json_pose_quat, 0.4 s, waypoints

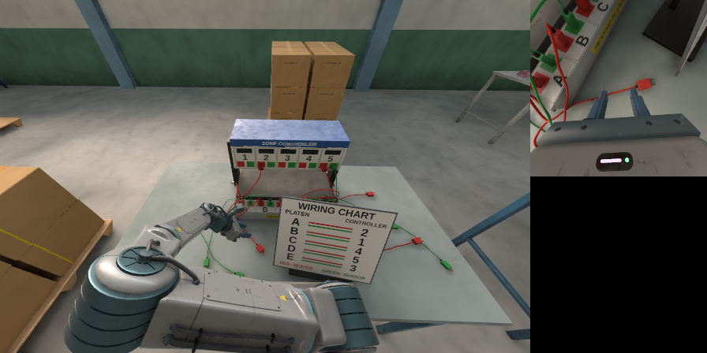R 372 238 79, 22 -51 -83, -88 -48 6, 40. Base. Camera 5 152 766, 71 1 -70, 1 -100 0
{"arm": {"position": [0.372, 0.238, 0.079], "rotation": [0.171, 0.827, -0.483, 0.233], "gripper": 0.040}, "base": [0.000, 0.000, 0.000]}

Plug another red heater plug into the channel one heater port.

{"arm": {"position": [0.374, 0.245, 0.074], "rotation": [0.168, 0.799, -0.516, 0.260]}}
